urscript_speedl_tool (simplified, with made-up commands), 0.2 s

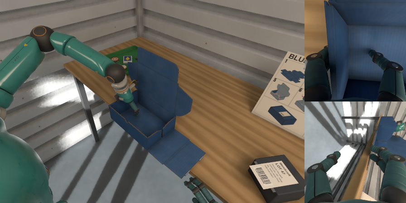R 141 652 283, -43 40 81, -29 -91 30, 72, tips 0 -45 146, 12 44 146, -12 44 146. L -101 602 647, 14 96 23, 68 8 -72, 67, tips 0 42 145, 12 -42 147, -12 -42 147. Base. Camera 1424, 0 65 76, 100 0 0

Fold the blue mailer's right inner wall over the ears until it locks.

right: speedl(in_tool([0.025, -0.069, 0.091, 0.00, 0.00, 0.00]), a=5)
right: rq_move(109)
right: set_thumb([0.000, 0.000, 0.000])
right: set_index([0.000, 0.000, 0.000])
right: set_middle([0.000, 0.000, 0.000])
left: speedl(in_tool([0.000, 0.000, 0.000, 0.00, 0.00, 0.00]), a=5)
left: rq_move(95)
left: set_thumb([0.000, 0.000, 0.000])
left: set_index([0.000, 0.000, 0.000])
left: set_middle([0.000, 0.000, 0.000])
set_base([0.000, 0.000, 0.00])
